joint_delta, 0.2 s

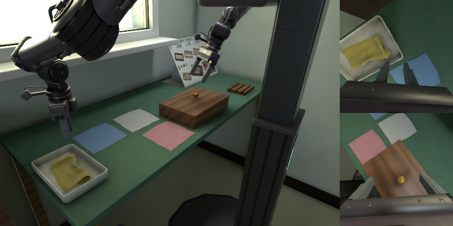R joints 11 80 -69 130 -16 -26 48, 274 -181 184, 27 38 -88, 82 -57 0, 110. L joints 22 41 -28 67 -71 -41 133, 457 358 93, 0 0 -100, 78 -63 0, 33. Torso joints 890. Base. Camera -196 668 482, 53 -72 -45, -81 -59 0

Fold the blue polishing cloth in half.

L518494473498500503430503 B500500500
